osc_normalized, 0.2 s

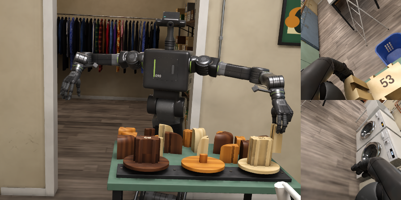R 424 -418 263, 0 0 -100, 100 1 0, 96, tips 15 -12 123, 21 106 124, 4 106 125, -13 107 122, -28 104 102. L 465 639 227, -1 2 -100, -94 -34 1, 38, tips 14 -19 124, 23 -72 125, 6 -72 125, -10 -43 56, -22 -42 51. Base. Camera 2021 497 623, -94 -28 -20, -29 95 5

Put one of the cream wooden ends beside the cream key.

[0.000, 0.000, 0.000, 0.000, 0.000, 0.000, -1.00, 0.000, 0.000, 0.000, 0.000, 0.000, 0.000, 0.000, 0.000, 0.000, 0.000, 0.000, 0.000, 0.000, 0.000, 0.000, 0.003, 0.004, -0.179, -0.003, -0.002, 0.002, 0.51, 0.000, 0.000, 0.000, 0.000, 0.000, 0.000, 0.000, 0.000, 0.000, 0.000, 0.000, 0.000, 0.000, 0.000, 0.000, 0.000, 0.000, 0.000]
